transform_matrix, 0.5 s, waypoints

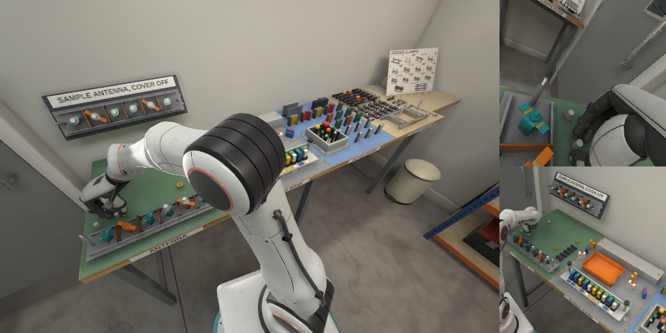R 501 476 23, 3 6 -100, 35 93 7, 21, tips 21 46 177, 33 88 178, 9 88 178, -14 57 94, -30 56 84. Base. Camera 18 132 611, 67 -23 -71, -32 -95 0
matrix: -0.937 0.349 0.028 0.501 0.350 0.935 0.062 0.476 -0.004 0.068 -0.998 0.023; gripper: 0.021; thumb: 0.021 0.046 0.177; index: 0.033 0.088 0.178; middle: 0.009 0.088 0.178; ring: -0.014 0.057 0.094; little: -0.030 0.056 0.084
base: 0.000 0.000 0.000

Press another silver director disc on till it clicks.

matrix: -0.937 0.349 0.026 0.501 0.350 0.935 0.056 0.476 -0.005 0.061 -0.998 0.023; gripper: 0.005; thumb: 0.021 0.054 0.177; index: 0.033 0.080 0.178; middle: 0.009 0.077 0.178
